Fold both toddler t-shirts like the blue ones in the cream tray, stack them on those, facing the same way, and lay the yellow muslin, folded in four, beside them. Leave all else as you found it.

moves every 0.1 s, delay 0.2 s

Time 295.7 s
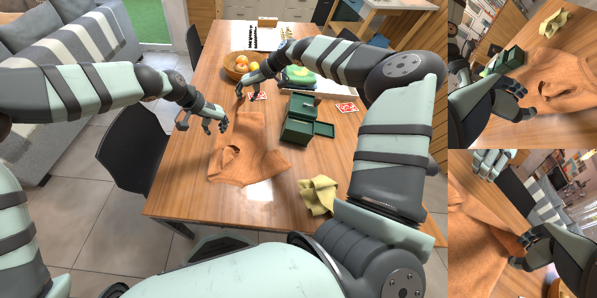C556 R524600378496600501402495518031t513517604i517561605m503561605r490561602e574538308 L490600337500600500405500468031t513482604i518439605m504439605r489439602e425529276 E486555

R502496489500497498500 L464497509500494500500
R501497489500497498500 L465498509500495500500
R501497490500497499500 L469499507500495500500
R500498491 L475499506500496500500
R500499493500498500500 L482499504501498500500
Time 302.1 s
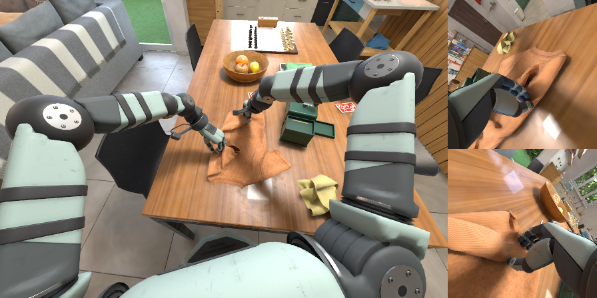C556 R527628379500600500492500600032t513517604i517562605m503561605r490562602e569541311 L492626335500600500405500531006t513470604i518451605m504451605r489450602e436546289 E486555

Rt500503500i500496500m500495500r500495500
Ri500496500m500495500r500495500
Rt500503500i500496500m500495500r500495500
Rt500503500i500496500m500495500r500495500
Rt500504500i500496500m500495500r500495500
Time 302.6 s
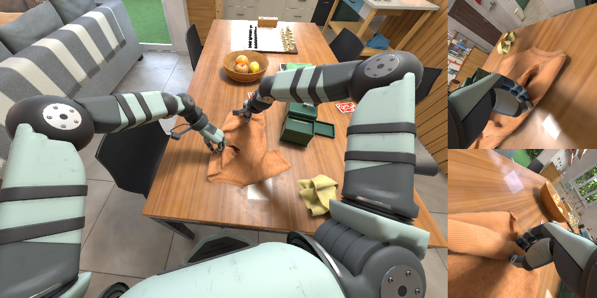C556 R527628379500600500492500600022t513521604i517556605m503554605r490554602e569541311 L492626335500600500405500531006t513470604i518451605m504451605r489450602e436546289 E486555

Rt500504500i500496500m500495500r500495500
Rt500504500i500496500m500495500r500495500
Rt500504500i500495500m500495500r500495500
Rt500504500i500495500m500494500r500495500
Rt500504500i500495500m500494500r500494500
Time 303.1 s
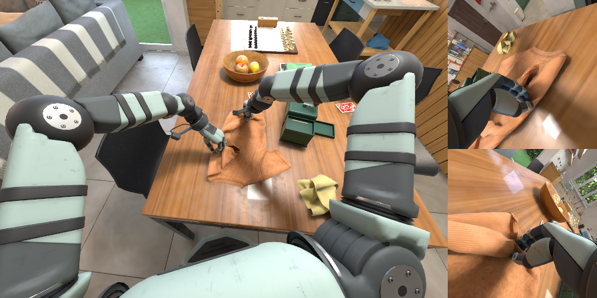C556 R527628379500600500492500600009t513527604i517550605m503546606r490546602e569541311 L492626335500600500405500531006t513470604i518451605m504451605r489450602e436546289 E486555

Rt499504500i500495500m500494499r500494500
Rt499505500i500495500m500495499r500495500
Rt500506500i500494499
Rt500507499i500493498
Rt500509497m500496498
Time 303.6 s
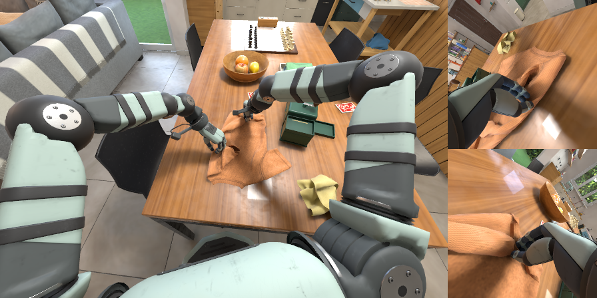C556 R527628379500600500492500600002t513529605i518545606m503541606r489539603e569541311 L492626335500600500405500531006t513470604i518451605m504451605r489450602e436546289 E486555

Rt502524490i499487494m501491495
Rt504536481i498480490m502487493
Rt505539477i496478488m502486492
Ri495479489
Ri497478488
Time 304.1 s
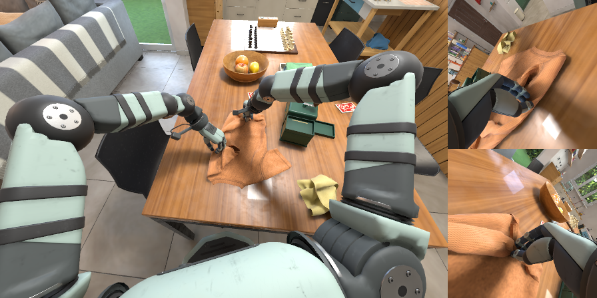C556 R527628379500600500492500600000t513530605i518542605m503542607r490539603e569541311 L492626335500600500405500531006t513470604i518451605m504451605r489450602e436546289 E486555

hold
Rm501485491
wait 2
R498496499500499499500 L503499498500501500500
R495492500500497499500e499501501 L506499498
R492488501500495500500 L510499497
R491486501500494500500 L512499496
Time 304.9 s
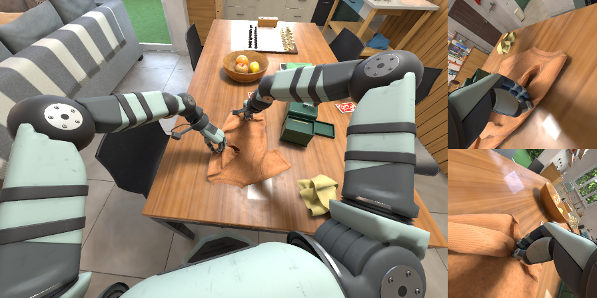C556 R526626379501600500490500599000t513530605i517542606m503542607r490539603e568541311 L493626335500600500405500532006t513470604i518451605m504451605r489450602e437546289 E486555

R490485501500493500500t505539477 L513499495
R489487502500493500500 L512498495
R487489502500492500500 L511498495
R486490502500492500500 L510498495500499500500
R485491503500491500500 L509497494500498500500
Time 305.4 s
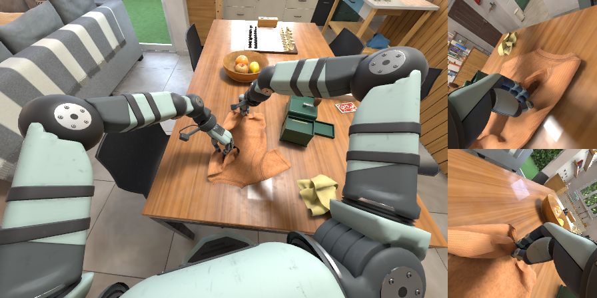C556 R521620381500600500477500597000t513530605i517543606m503542607r490539603e567539310 L500625333500600500405500532006t513470604i518451605m504451605r489450602e441546290 E486555

R485491503500491500500 L508497494500498500500
R484492503500491500500 L508497494500498500500e500501500
R483492503500490500500 L508497494500497500500e500501500
R483494503500490500500 L508497494500497500500
R484495503500490500500 L508498494500497500500
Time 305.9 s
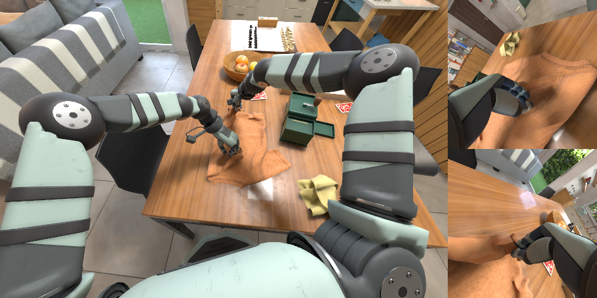C556 R512615383501600500459501591000t513530605i517543606m503542607r490539603e563538311 L505624330500600500404500527006t513470604i518451605m504451605r489450602e442544289 E486555

R484496503501490500500 L508499494500497500500
R484498503501490500500 L508499494500497500500
R484499502500490500500 L508499494500497500500
R484499502500490500500 L508499495501497500500
R483500503500489500500 L509499494
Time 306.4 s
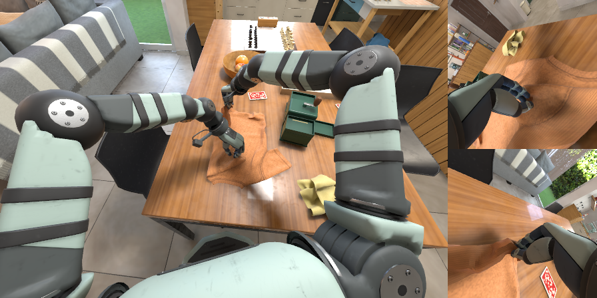C556 R504614385501600500445500583000t513530605i517543606m503542607r490538603e558540313 L509624328500600500403500523006t513470604i518451605m504451605r489450602e443543289 E486555

R483500502500489500500 L509499494500498500500
R484501502500490500500 L508499494500497500500
R484502502500490500500 L508499494500497500500
R484502502500490501500 L508499495500498500500
R486502501500491501500 L507500496500498500500
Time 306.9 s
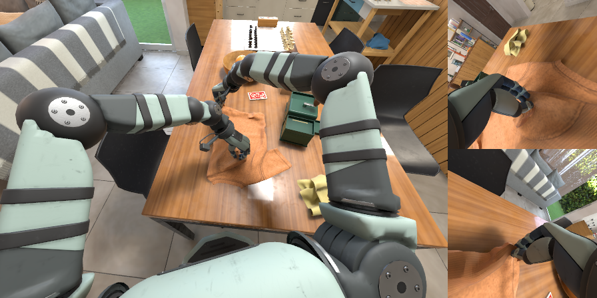C556 R495615387501600500428501570000t514530605i517543606m503541607r490538603e552544315 L515623325500600500402500518006t513470604i518451605m504451605r489450602e445542288 E486555

R489502501500493500500 L505500496500498500500
R492502500500495500500 L503499496
R496500500501497500500
hold
R500499499500500500500
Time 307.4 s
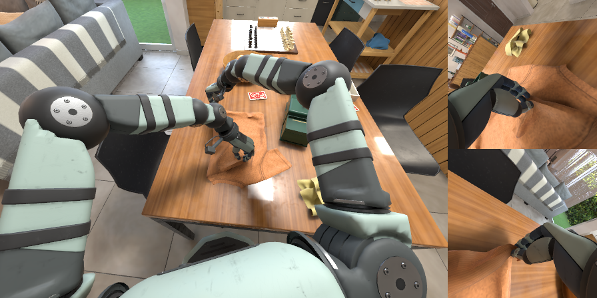C556 R490617388500600500422500562000t514530605i517543606m503541607r490538603e547547316 L517623324500600500401500515006t513470604i518451605m504451605r489450602e446542288 E486555

hold
L500500499
hold
L500498499500499500500t500503500i500498500m500498500r500498500
L501490498500498499500t500506500i500495500m500494500r500495500
L501482497501496499500t500509500i500491500m500491500r500492500
L499476497501494500500t500508500m500492500r500492500
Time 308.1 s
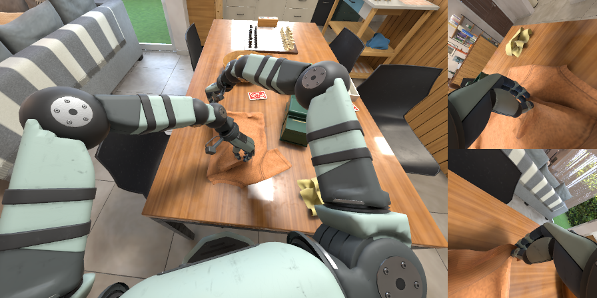C556 R490617388500600500422500562000t514530605i517543606m503541607r490538603e547547316 L517622324500600499401500514010t513472604i518449605m504449605r489448602e445541288 E486555

L495475498500493500500
L487477500500493500500e484490493
L477480502500493500500
L469484503500493500500
R499499498 L462486504500492500500
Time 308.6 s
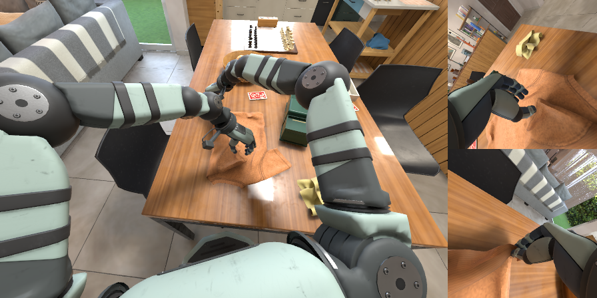C556 R490617389500600500422500562000t514530605i517543606m503541607r490538603e547548316 L512610324500600500400500502026t513480604i518442605m504441605r489441602e438534283 E486555

L460488505500492500500
L461489505500493500500
L464491506500493500500
L466493507500492500500
L468494507500492500500
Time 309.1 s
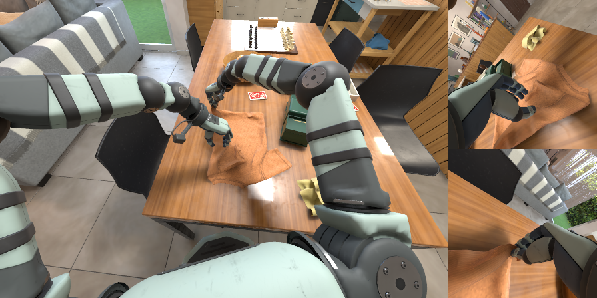C556 R490616388500600500422500562000t514530605i517543606m503541607r490538603e547547316 L491604328501600500401501487026t513480604i518442605m504441605r489440602e424529276 E486555

L469494508500492500500
L469494509500492500500
L468494510500491501500
L469495510500492501500
L469495511500492500500
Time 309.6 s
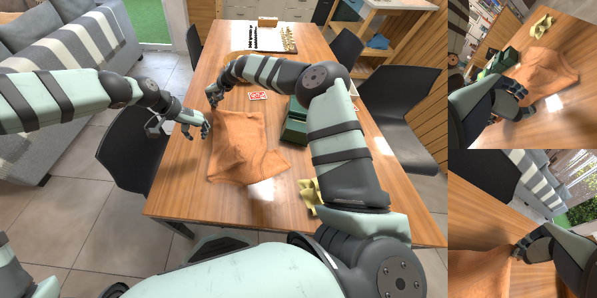C556 R490617388500600500422500562000t514530605i517543606m503541607r490538603e548547316 L475601333501600500404501473026t513480604i518442605m504441605r489440602e416528270 E486555

L469495513500491500500
L469496513500491500500
L469496513500491500500
L469496514500491500500
L469497515500491500500e492508502
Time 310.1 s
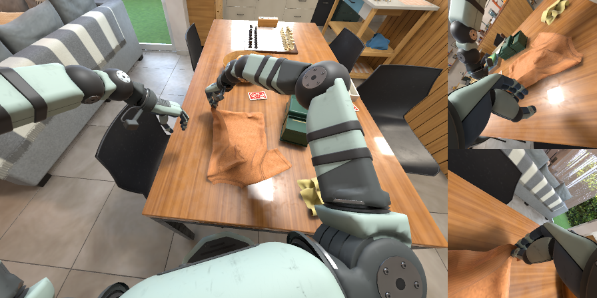C556 R490617388500600500422500562000t514530605i517543606m503541607r490538603e548547316 L458599340501600500409501458026t513480604i518442605m504441605r489440602e410529267 E486555

L469498516500491500500e493509503
L471498515500491500500e496508504
L475499514500492501500
L481499511500494501500
L486499507500496500500
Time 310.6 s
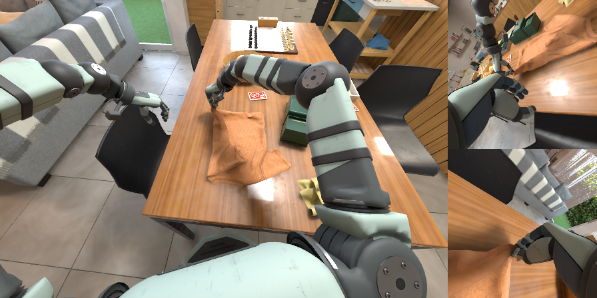C556 R490617388500600500422500562000t514530605i517543606m503541607r490538603e548547316 L441599349500600500418500443026t513480604i518442605m504441605r489440602e407533267 E486555

L493499503501497500500
hold
hold
hold
hold
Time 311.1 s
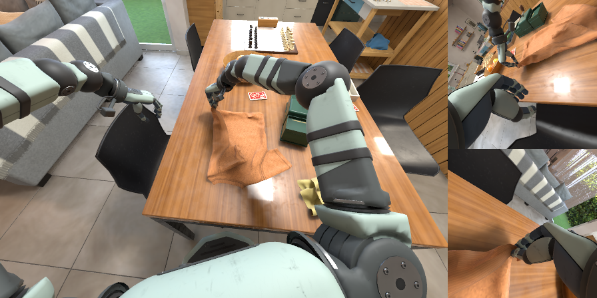C556 R490617388500600500422500562000t514530605i517543606m503541607r490538603e548547316 L439599350500600500420501440026t513480604i518442605m504441605r489440602e407533268 E486555

L501499499
L502499499
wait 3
R504500499
R508501499
R512502499
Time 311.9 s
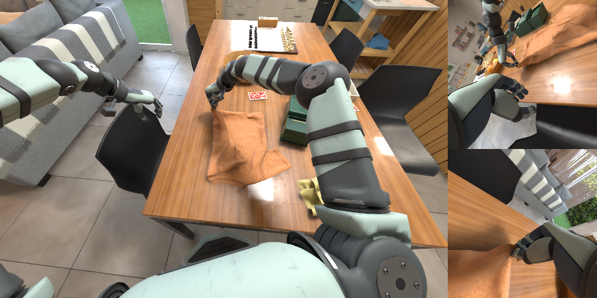C556 R491617388500600500422500562000t514530605i517543606m503541607r490538603e548547316 L439599350500600500420501440026t513480604i518442605m504441605r489440602e407533268 E486555

R513503499
R514504500
R513505500
R512506499
R512507499
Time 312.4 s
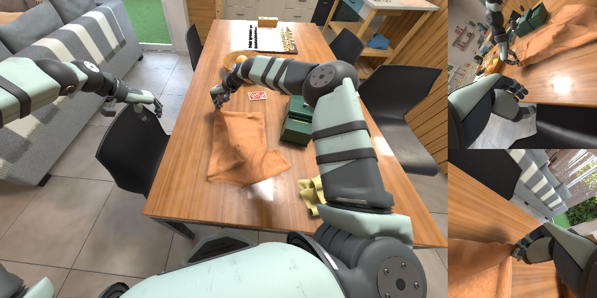C556 R497619389500600500422500562000t514530605i517543606m503541607r490538603e553548316 L439599350500600500420501440026t513480604i518442605m504441605r489440602e407533268 E486555

R511509499
R510510499
R509510499
R507509499
R505507499
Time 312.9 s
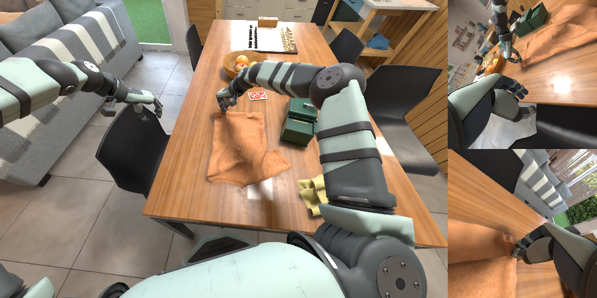C556 R502624389501600500422500562000t514530605i517543606m503541607r490538603e556549317 L439599350500600500420501440026t513480604i518442605m504441605r489440602e407533268 E486555

R504505499
hold
hold
hold
hold
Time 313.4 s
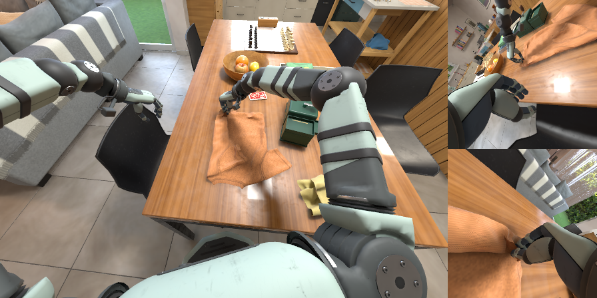C556 R504627389500600500422500562000t514530605i517543606m503541607r490538603e557551317 L439599350500600500420501440026t513480604i518442605m504441605r489440602e407533268 E486555

hold
R501500499
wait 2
R501499499
hold
Rt504537479
R500499499t502526488i499488494m500495496r499507501
R500498499t499500498i500510501m500510499r499517502
Rt499483500i501523501m500526501r498527500
R500498499t499477500i503523499m501525499r500521500
R500498499t499478500i502518498r501511498
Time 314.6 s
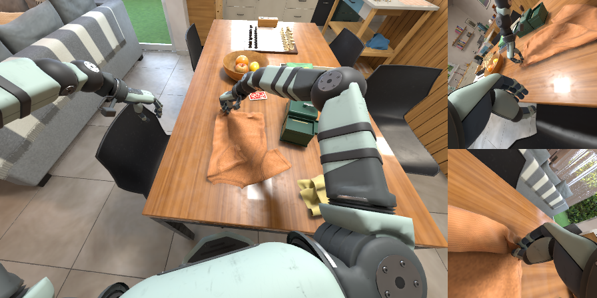C556 R505627389500600500422500562008t513530604i516551606m503550606r488553604e557551317 L439599350500600500420501440026t513480604i518442605m504441605r489440602e407533268 E486555

Rt500490500i501508499r502507499
R500498499i500502500r501504499
R500498499t500501500
R500498499500500501500t500501500
R500498499
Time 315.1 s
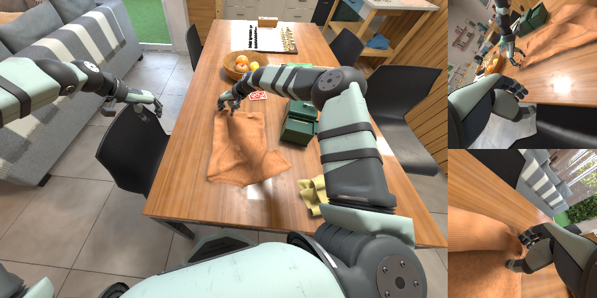C556 R504626389501600500422500562045t513510605i518568605m503568605r490568602e557550317 L439599350500600500420501440026t513480604i518442605m504441605r489440602e407533268 E486555

hold
R500498498
hold
hold
hold
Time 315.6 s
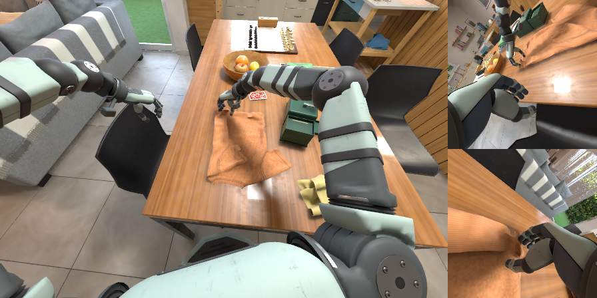C556 R504626389500600500422500562044t513511605i518567605m503568605r489568602e558550317 L439599350500600500420501440026t513480604i518442605m504441605r489440602e407533268 E486555

R501494499
R501488499
R501482499 L500499499
R500478498
R500476498
R500477498
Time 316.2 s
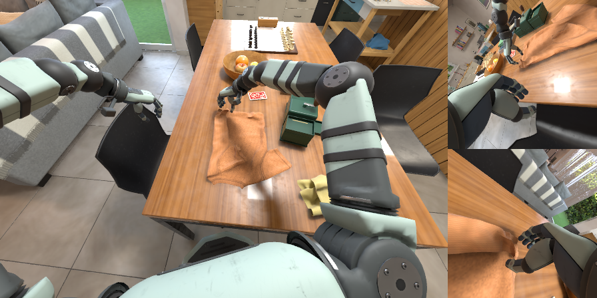C556 R505619389500600500422500562044t513511605i518567605m503568605r489568602e558546316 L439599351500600500420501440026t513480604i518442605m504441605r489440602e407533268 E486555

R500478499500500499500
R500481499
R500484499
R501489499
R501493499
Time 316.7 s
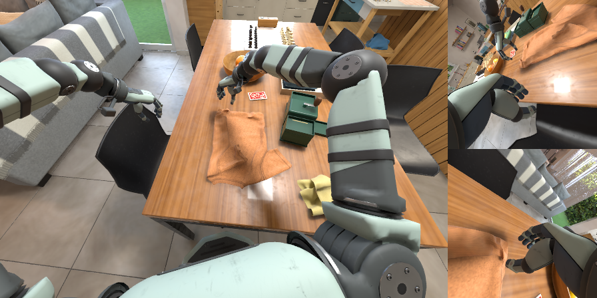C556 R504608389500600500422500562044t513511605i518567605m503568605r489568602e557541314 L439599351500600500420501440026t513480604i518442605m504441605r489440602e407533268 E486555

hold
hold
hold
R498499494501497500500t500504500i500496500m500497500r500496500 L500499500
R495499488501493500500t500505500i500495500m500495500r500495500 L499499502500498500500
R493497482500490500500t500505500i500495500r500495500e505500500 L498500504500497500500
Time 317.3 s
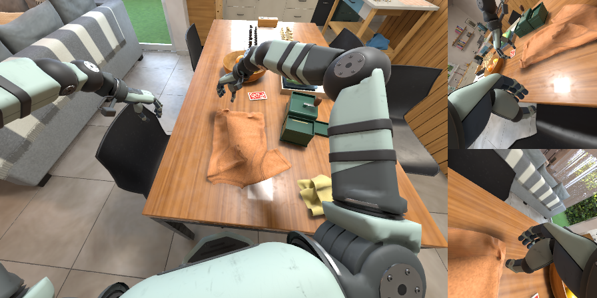C556 R504607388500600500421500561043t513511605i518567605m503568605r490568602e558540313 L439599351500600500420501440026t513480604i518442605m504441605r489440602e407533268 E486555

R491496479500488500500t500501500i500499500m500500501 L497500505500496500500
R489496477500486500500t500509499i500495500m500498500 L496500505500496500500
R489496477500485500500t500501500i500499500m500499500 L496500505500496500500
R489497477500486500500t500505499i500496499m500497499 L496500505500496500500
R489497477500486500500t500497500i500501500m500499500 L497500505500496500500
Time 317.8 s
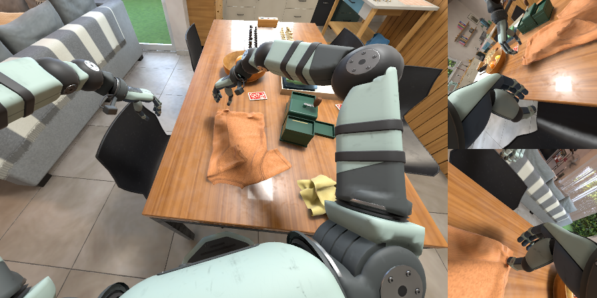C556 R499606378500600501409500541030t513519604i518560605m503563605r490563602e560538311 L437599354501600500424501434026t513480604i518442605m504441605r489440602e407534269 E486555

R490496477500486500500t500498500m500499500 L497499505500496501500
R490496477500486500500 L497499505500496501500
R490496477499486500500i500501500 L497500506500496500500
R489497477499486500500 L496500506500496500500
R489497477500486501500 L496500505500497500500
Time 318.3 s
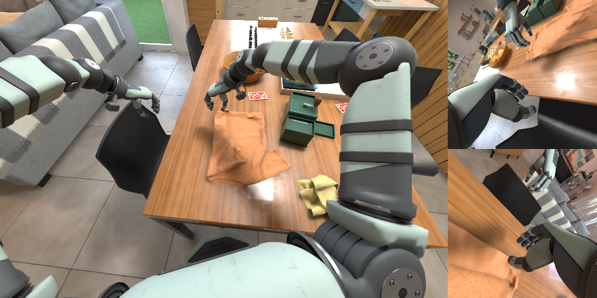C556 R494604367500600501402500519032t513517604i518561605m503562605r490563602e560535310 L435599357500600500429500430026t513480604i518442605m504441605r489440602e409535271 E486555

R489497477500486501500 L497500505500496500500
R490496478500486500500 L497500505500496500500
R490496477500486500500 L497499506501496500500
R490497477500486500500 L496499505500496500500
R490497477500486500500 L497500505500496500500
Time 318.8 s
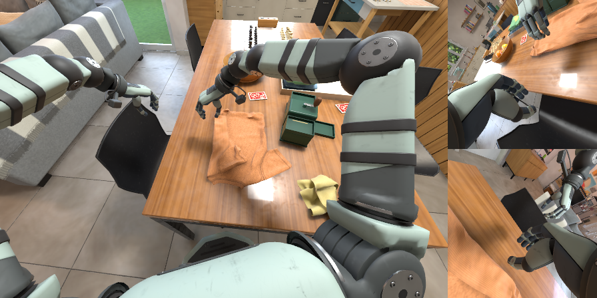C556 R487603356500600501400500493032t513517604i518562605m503562605r490563602e558533309 L433599360500600500434500425026t513480604i518442605m504441605r489440602e410536273 E486555

R490497478500486500500 L497500505500496500500
R489497478500486500500 L497500505500496500500
R489497477500486500500 L497499505500496500500
R490496478500487500500 L497499505500496501500
R491496479500487500500 L497500505500497501500
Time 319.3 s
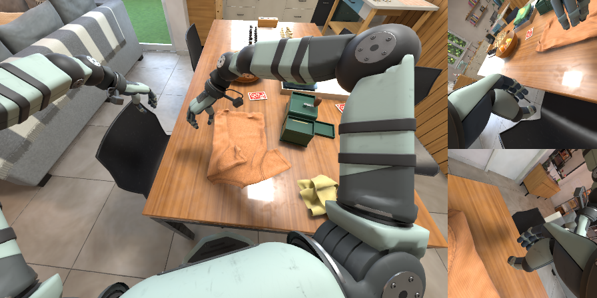C556 R481601343500600501406500465032t513517604i518562605m503562605r490563602e555531307 L431600364501600500441500420026t513480604i518442605m504441605r489440602e411538275 E486555

R492497482499489500500 L497500504500497500500
R493498485500491500500 L498500503500497500500
R496499489500494500500 L499499502
R498499494500497500500
hold
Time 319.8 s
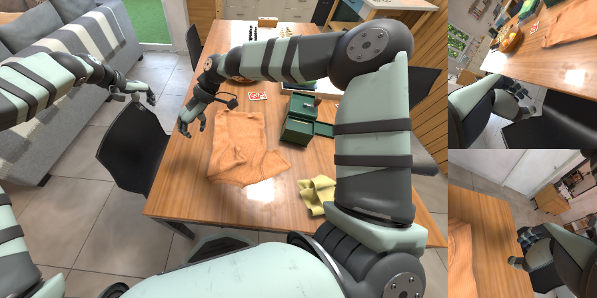C556 R477600335500600501414500449032t513517604i518562605m503562605r490563602e551529306 L430600367500600499445499417026t513480604i518442605m504441605r489440602e413539276 E486555

hold
hold
B500500497
B500500488
B500501474
B500501461
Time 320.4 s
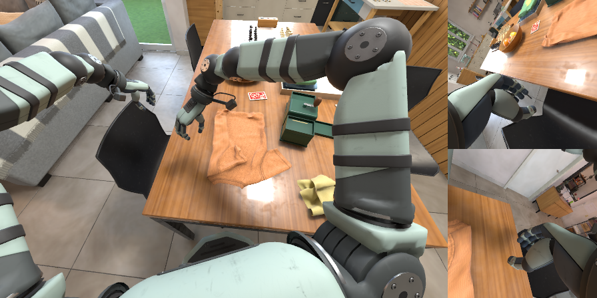C556 R476600334500600501415500447032t513517604i518562605m503562605r490563602e551529307 L430600367500600499445499417026t513480604i518442605m504441605r489440602e413539277 E486555

B500501449
B500501440
B499501432
L501499499 B499501427
B500502424
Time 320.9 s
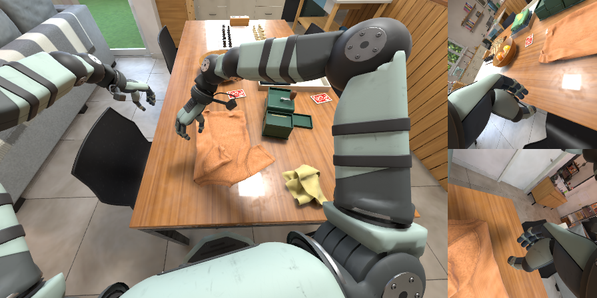C556 R476600334500600500415500447032t513517604i518562605m503562605r490563602e553529305 L430600367500600499445499417026t513480604i518442605m504441605r489440602e415539279 E486555

B500502425
B500502427
B499501432
B500501439
B500501449
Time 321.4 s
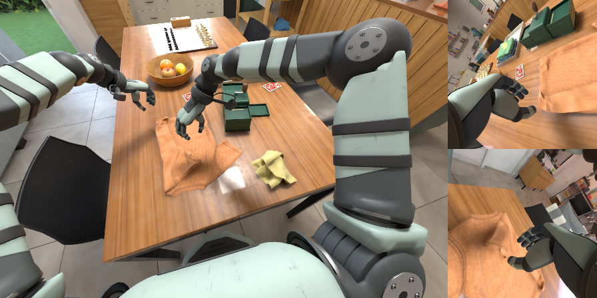C556 R476600334500600500415500447032t513517604i518562605m503562605r490563602e552529305 L430600367500600499445499417026t513480604i518442605m504441605r489440602e414539278 E486555

B500501461
B499500473
B500500487
hold
hold
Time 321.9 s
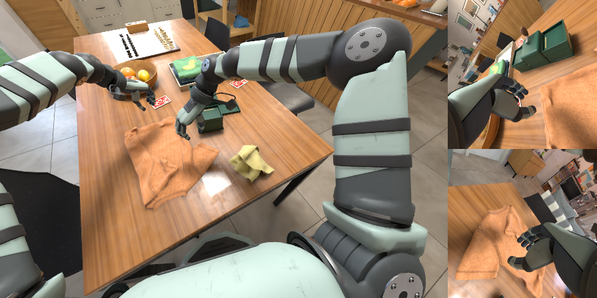C556 R476600334500600500415500447032t513517604i518562605m503562605r490563602e550529306 L430600367500600499445499417026t513480604i518442605m504441605r489440602e413539277 E486555

hold
hold
hold
E504500
E524500
E553500
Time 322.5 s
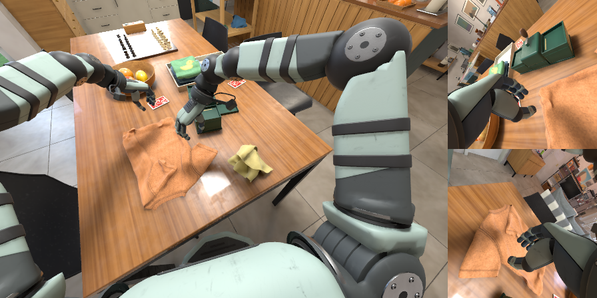C556 R476600334500600500415500448032t513517604i518562605m503562605r490563602e550529307 L430600367500600499445499417026t513480604i518442605m504441605r489440602e413539277 E486555

E578500
E586500
E571500
hold
hold
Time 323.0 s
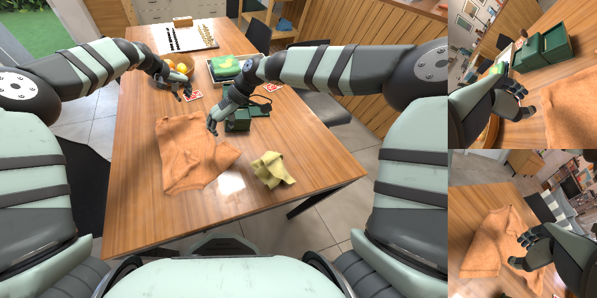C556 R510600336500600501403500476032t513517604i518562605m503562605r490563602e571529287 L475600382500600499422499438026t513480604i518442605m504441605r489440602e431539301 E504555

hold
hold
hold
hold
hold
R502504499500498500500 L502504499500502500500
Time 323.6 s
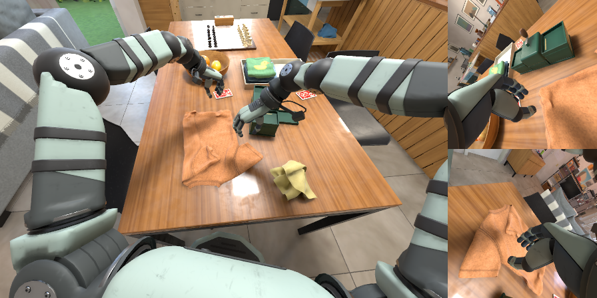C556 R521600335500600501401500487032t513517604i518562605m503562605r490563602e577529280 L491600384500600499416499446026t513480604i518442605m504441605r489440602e439539308 E510555

R503510499500495500500 L505510500501504500500
R505516499500492500500 L509516501501506501500
R506520500500491500500 L510520502502507501500
R506521500500491500500 L511521501502508500500
R506521499500490500500 L511522501502508500500
R506520498500490500500 L510521501501508500500
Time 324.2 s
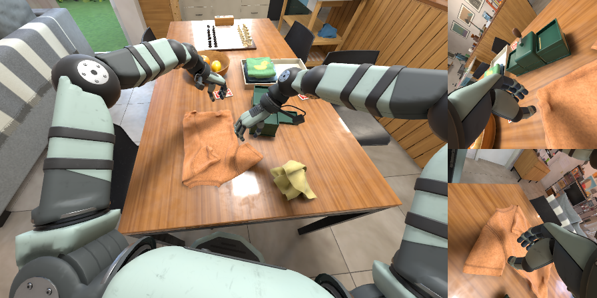C556 R523608335500600500403500475032t513517604i518562605m503562605r490563602e575534284 L495607385499600501411499455026t513480604i518442605m504441605r489440602e443544311 E510555

R507520499500490500500 L510521501501508500500
R506519499500491500500 L510520501502508501500
R505518499500492500500 L509518501502507501500
R504513499500494500500 L507512500501505500500
R503509499500495500500 L505508499501503500500
